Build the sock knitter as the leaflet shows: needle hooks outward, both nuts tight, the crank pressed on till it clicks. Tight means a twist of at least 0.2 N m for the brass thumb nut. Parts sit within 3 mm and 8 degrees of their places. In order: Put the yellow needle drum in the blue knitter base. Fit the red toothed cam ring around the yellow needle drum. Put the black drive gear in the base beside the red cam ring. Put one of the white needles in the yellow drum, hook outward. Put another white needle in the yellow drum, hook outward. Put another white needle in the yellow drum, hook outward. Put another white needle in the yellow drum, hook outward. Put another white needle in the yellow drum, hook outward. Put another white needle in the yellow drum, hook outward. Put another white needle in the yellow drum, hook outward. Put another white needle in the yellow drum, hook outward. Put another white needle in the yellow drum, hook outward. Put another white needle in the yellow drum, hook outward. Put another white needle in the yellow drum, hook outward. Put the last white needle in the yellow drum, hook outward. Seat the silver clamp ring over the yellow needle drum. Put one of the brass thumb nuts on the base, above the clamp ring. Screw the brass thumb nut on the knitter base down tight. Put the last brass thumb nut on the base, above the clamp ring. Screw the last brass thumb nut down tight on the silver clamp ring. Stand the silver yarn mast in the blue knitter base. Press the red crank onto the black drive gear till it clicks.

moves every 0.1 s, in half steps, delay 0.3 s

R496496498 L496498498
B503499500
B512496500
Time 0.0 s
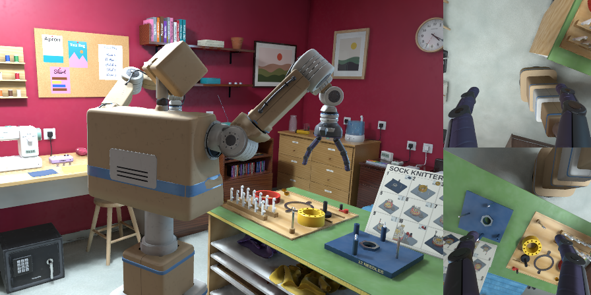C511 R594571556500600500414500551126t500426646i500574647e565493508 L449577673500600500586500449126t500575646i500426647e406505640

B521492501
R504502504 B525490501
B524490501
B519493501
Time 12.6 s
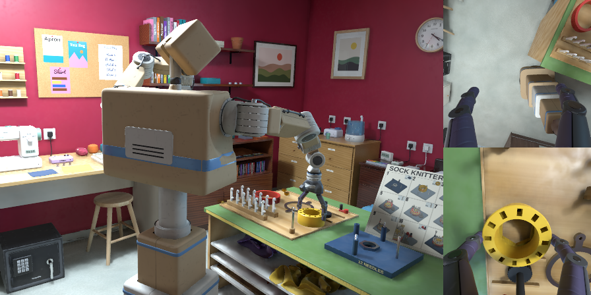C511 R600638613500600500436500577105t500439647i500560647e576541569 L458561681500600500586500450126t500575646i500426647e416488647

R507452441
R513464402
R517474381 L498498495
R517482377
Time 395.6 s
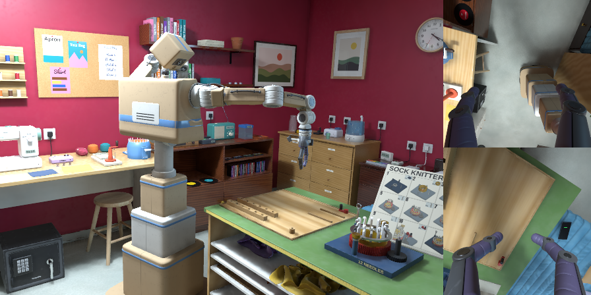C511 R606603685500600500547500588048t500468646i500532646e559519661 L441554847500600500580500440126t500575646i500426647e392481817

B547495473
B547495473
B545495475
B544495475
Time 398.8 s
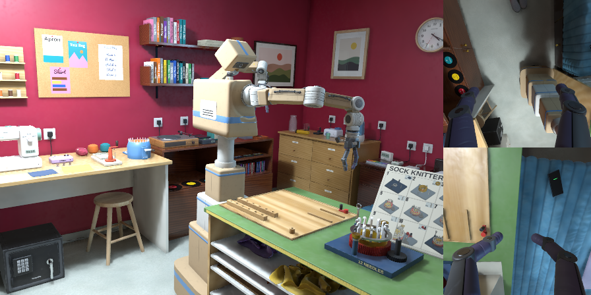C511 R660603680500600501577500563048t500468646i500532646e609519676 L571554893500600500551500414126t500575646i500426647e517481885

R489512481
R482532458
R473552436
R469564418
R466570413
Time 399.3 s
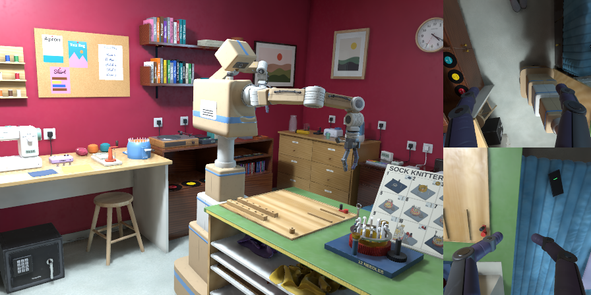C511 R659606677500600500577500563048t500468646i500532646e607520674 L571554893500600500551500414126t500575646i500426647e517481885

R465572411499502498500
R467564417
R472554429
R478540447
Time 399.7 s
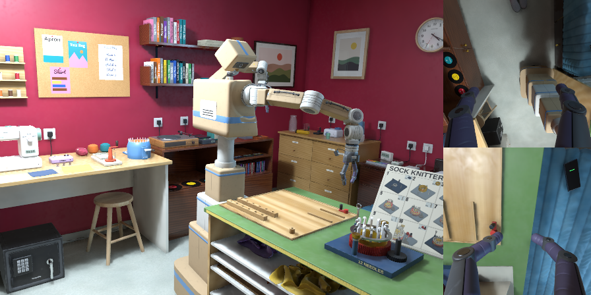C511 R653621659499600501578500563048t500468646i500532646e605528671 L571554893500600500551500414126t500575646i500426647e517481885

R483528465
R489512481
hold
hold
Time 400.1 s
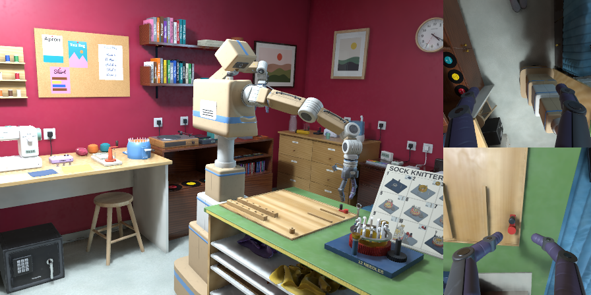C511 R648632645499600500578500563048t500468646i500532646e604536672 L571554893500600500551500414126t500575646i500426647e517481885

hold
R497496503
R497500503t500504500i500495500
R498520501500502500500
R498538501499504498500t500504500e507544526
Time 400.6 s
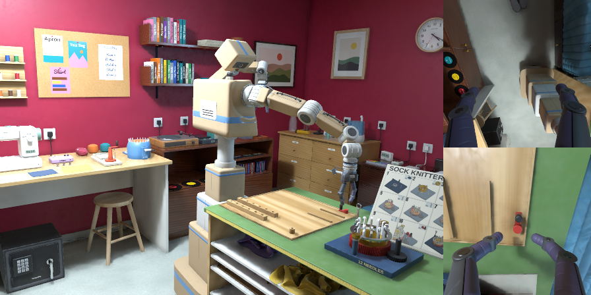C511 R647634643500600500578500563048t500468646i500532646e604536672 L571554893500600500551500414126t500575646i500426647e518481885

R497542503499504498500t500504500i500495500e501550526
R497538503t500504500i500495500e497554527
R497520503t500504500e496540520
R496504501t500504500i500495500e498514507
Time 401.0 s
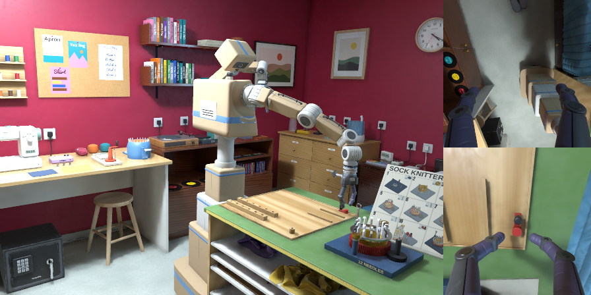C511 R647640644500600500579500561039t500472646i500528646e605544677 L571554893500600500551500414126t500575646i500426647e518481885

Rt500504500i500495500e500500500
R496496501500502500500t500504500
Rt500504500i500495500
Rt500504500i500495500
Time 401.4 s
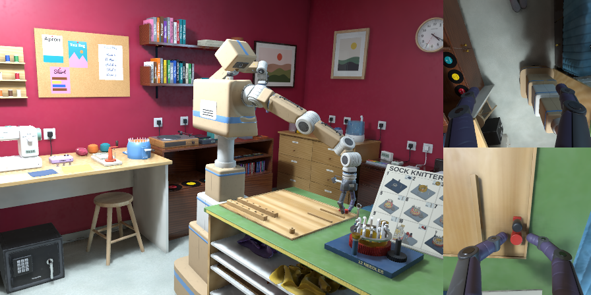C511 R648644644500600500579500561030t500477646i500523646e604549679 L571554893500600500551500414126t500575646i500426647e517481885

Rt500504500i500495500
Rt500504501i500494500
Rt500504500
Rt500505500i500493499
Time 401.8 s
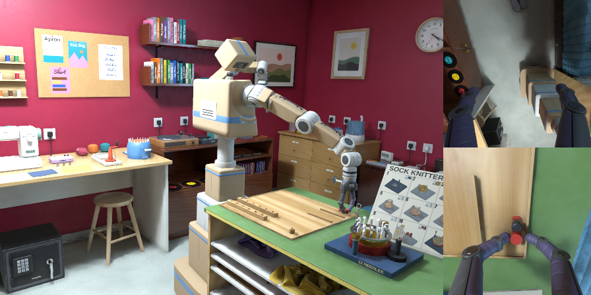C511 R648644644500600500580500560024t500482646i500522647e604549679 L571554893500600500551500414126t500575646i500426647e518481885

Rt500505500i500493499
Rt500505500i500493499
Rt500499500
hold
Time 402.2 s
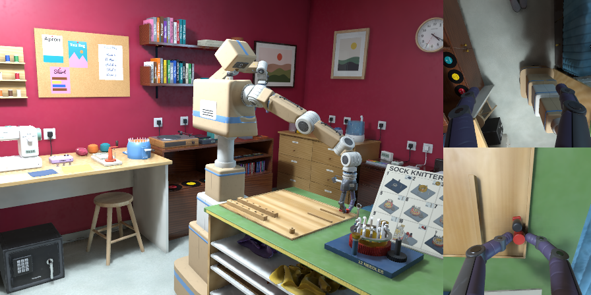C511 R648644644500600500580499560018t500487646i500521647e604549679 L571554893500600500551500414126t500575646i500426647e518481885

Ri500492499
Rt500507498i500490497
Rt500516494i500478491
Rt500524489i500467483
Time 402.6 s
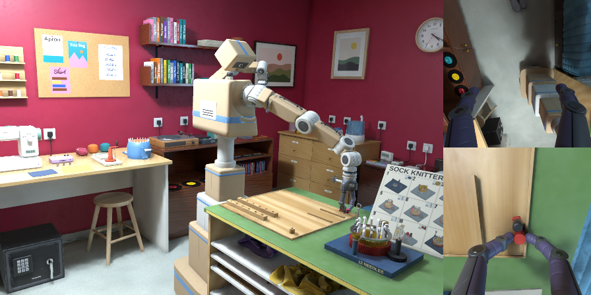C511 R648644644501600500580499560018t500486646i500520648e604549679 L571554893500600500551500414126t500575646i500426647e518481885

Rt500523488i500464481
Ri500463480
R494494500498498501500i500464481
R495472504498490501500t500520489
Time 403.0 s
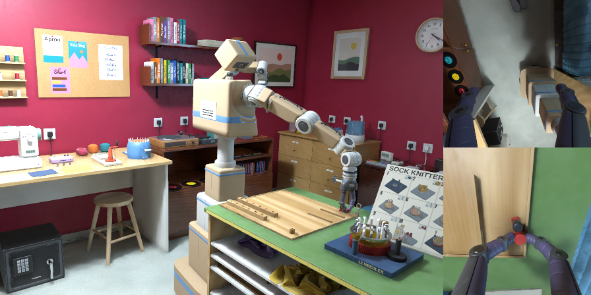C511 R648644644501600500580499560013t500491645i500520647e604549679 L571554893500600500551500414126t500575646i500426647e518481885

R499446511499474498500
R505434527500442500500i500463480
R511434540498410501500
R517440547498396501500
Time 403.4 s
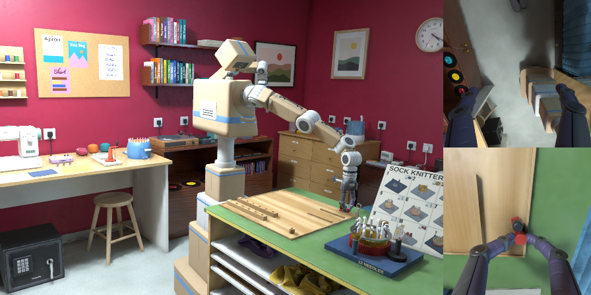C511 R648641644500600500576500565012t500491645i500519647e605541675 L571554893500600500551500414126t500575646i500426647e518481885

R518446545498392501500e512474508
R517450544500392503500e514482517
R514452543500394503500e513480515
R518450545500394500500e513480515
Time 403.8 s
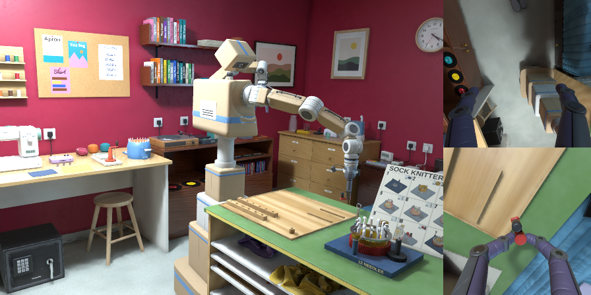C511 R652628652501600499519501598012t500491645i500519647e606530673 L571554893500600500551500414126t500575646i500426647e518481885

R518450545500396500500
R518450545500392500500
R517452544498394501500
R516454542498398501500
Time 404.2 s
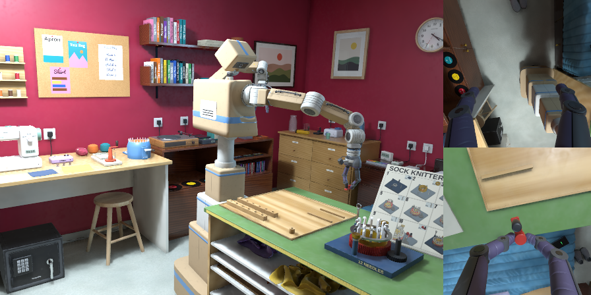C511 R657618661501600500442501581012t500491645i500519647e608524674 L571554893500600500551500414126t500575646i500426647e517481885

R516456539500408500500
R509464529500428500500
R504476520500450500500
R501486513500472500500
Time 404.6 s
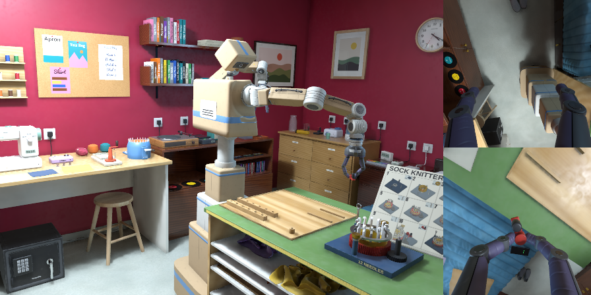C511 R661608671500600500401500517012t500491645i500519647e610518678 L571554893500600500551500414126t500575646i500426647e518481885

hold
hold
hold
B499500500
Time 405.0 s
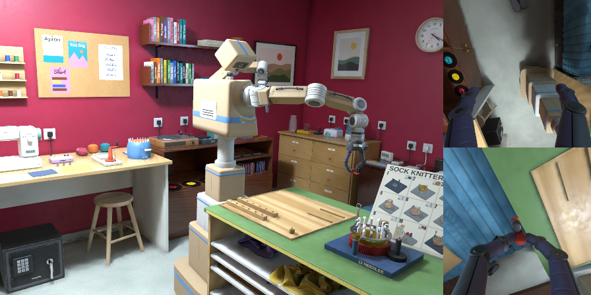C511 R663604674500600500401500485012t500491645i500519647e611517680 L571554893500600500551500414126t500575646i500426647e517481885

B494499501
B487499503
B481499505
B474498507
B468497508
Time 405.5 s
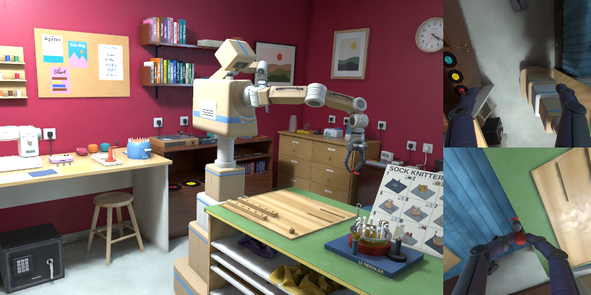C511 R663604674500600500401500485012t500491645i500519647e609517678 L570554893499600500551500414126t500575646i500426647e514481884

B462496509
B455495511
B451495512
B446495514
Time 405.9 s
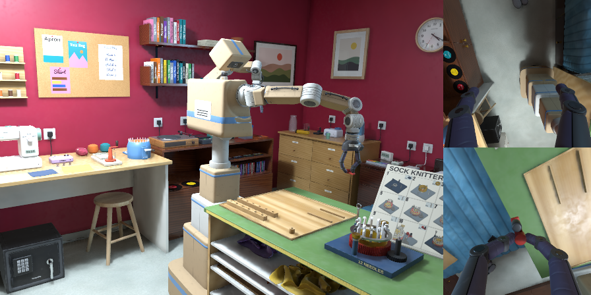C511 R656604671500600500401500483012t500491645i500519647e603516675 L559554888500600500552500415126t500575646i500426647e505481879

B442494515
B438494515
B434494516
B434493517
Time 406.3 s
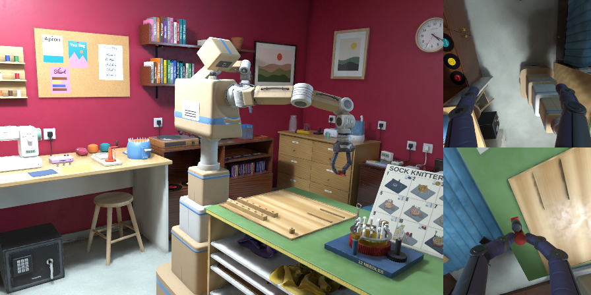C511 R640604662500600500402500479012t500491645i500519647e586517663 L534554875500600500556500417126t500575646i500426647e478481861

B429493518
B430493517
B429493517
B429493518
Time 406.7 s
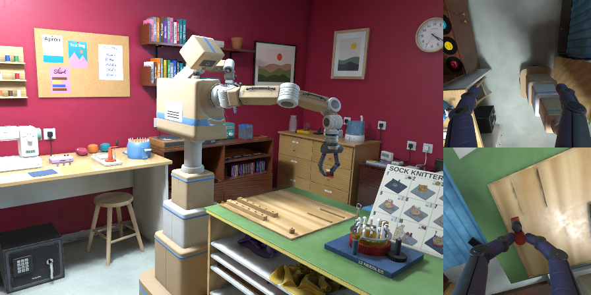C511 R623604652500600500403500474012t500491645i500519647e568517649 L506554859500600500560500420126t500575646i500426647e450481842

B430492518
B431493517
B432493517
B435493516
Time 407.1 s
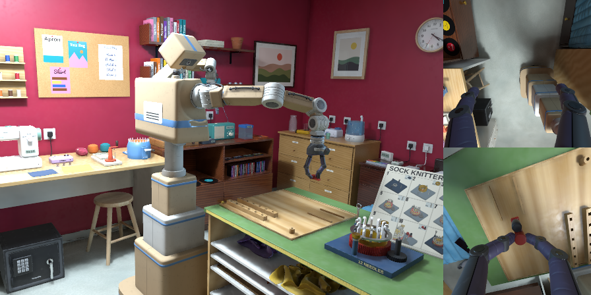C511 R604604639500600500405500469012t500491645i500519647e550517634 L476554839500600500565500424126t500575646i500426647e421481819

B438494515
B442495514
B447495514
B450495513
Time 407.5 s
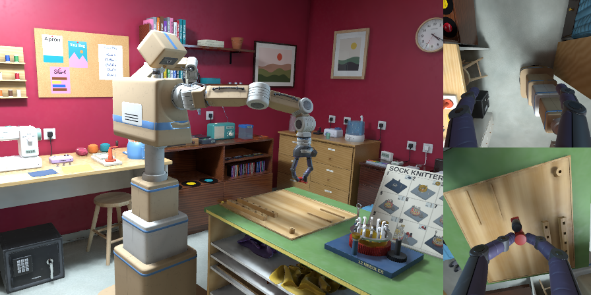C511 R587604626500600500407500464012t500491645i500519647e533517619 L449554819500600500568500427126t500575646i500426647e396481797

B455495511
B461496510
B467497508
B474498506
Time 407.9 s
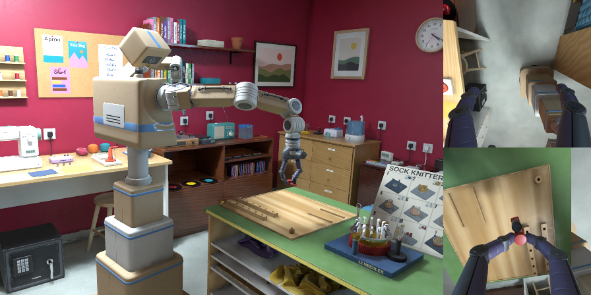C511 R574604616500600500408500460012t500491645i500519647e522517607 L429554804500600500571500430126t500575646i500426647e378481780

B480498505
B487499504
B493499502
B498498500
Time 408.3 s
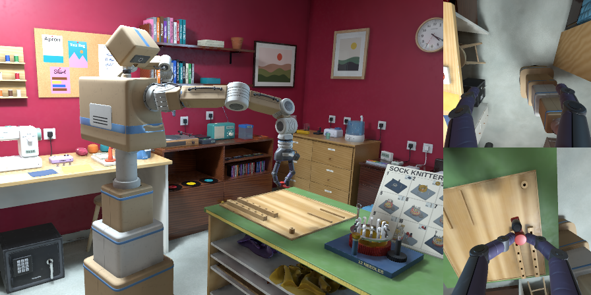C511 R567604609500600500409500458012t500491645i500519647e515517600 L417554794500600500573500431126t500575646i500426647e368481770

B499495501
B497490503
B495485504
B494479505
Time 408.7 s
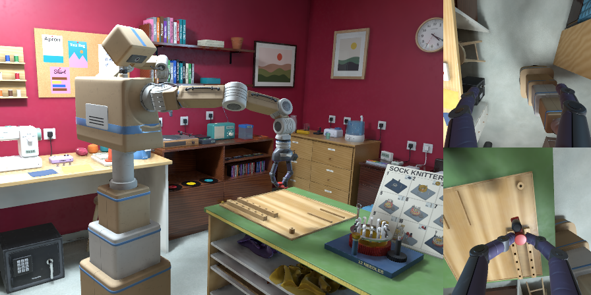C511 R566604608500600500409500458012t500491645i500519647e515517598 L415554791500600500573500432126t500575646i500426647e367481767

B493474507
B491470508
B490466509
B489461510
